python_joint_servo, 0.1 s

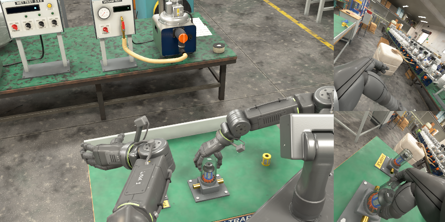R joints 110 62 -117 118 92 -42 3, 477 -178 115, -1 -2 -100, 63 78 -2, 50, tips 12 9 104, 18 71 105, 4 72 105, -11 67 102, -23 68 92. L joints -9 132 40 129 65 -66 172, 505 210 446, 84 -42 -34, -42 -90 8, 81, tips 13 10 103, 18 -89 104, 3 -89 105, -11 -90 102, -24 -88 86. Torso joints 669. Base. Camera -161 595 1058, 61 -55 -57, -69 -72 -3
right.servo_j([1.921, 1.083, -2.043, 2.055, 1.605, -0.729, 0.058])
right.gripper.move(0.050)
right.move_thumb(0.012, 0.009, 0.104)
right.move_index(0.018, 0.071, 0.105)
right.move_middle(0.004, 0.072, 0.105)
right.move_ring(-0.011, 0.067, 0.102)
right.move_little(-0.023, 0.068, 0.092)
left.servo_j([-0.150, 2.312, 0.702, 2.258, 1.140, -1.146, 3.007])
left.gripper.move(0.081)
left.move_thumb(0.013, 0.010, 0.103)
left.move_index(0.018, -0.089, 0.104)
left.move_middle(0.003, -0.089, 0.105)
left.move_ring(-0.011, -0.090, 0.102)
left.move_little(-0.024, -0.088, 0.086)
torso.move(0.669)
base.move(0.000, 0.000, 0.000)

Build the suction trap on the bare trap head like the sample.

right.servo_j([1.907, 1.044, -2.020, 2.211, 1.057, -0.942, 1.035])
right.gripper.move(0.035)
right.move_thumb(0.014, 0.038, 0.098)
right.move_index(0.017, 0.053, 0.103)
right.move_middle(0.004, 0.060, 0.103)
right.move_ring(-0.010, 0.062, 0.101)
right.move_little(-0.023, 0.066, 0.092)
left.servo_j([-0.150, 2.312, 0.702, 2.259, 1.139, -1.146, 3.008])
